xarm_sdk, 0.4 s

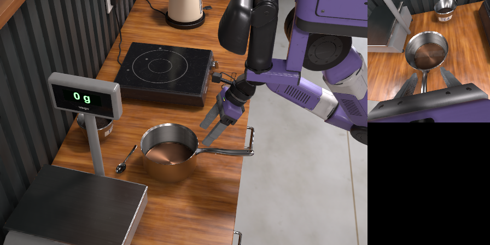R 554 -107 129, 51 19 -84, 24 -97 -8, 70. Camera 434 927 1141, 13 -72 -68, -98 -18 0
arm.set_servo_cartesian([554.1, -107.1, 129.2, -174.4, -32.4, 10.7])
arm.set_gripper_position(541)

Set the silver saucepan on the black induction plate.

arm.set_servo_cartesian([546.0, -89.7, 99.0, -178.9, -37.9, 1.5])
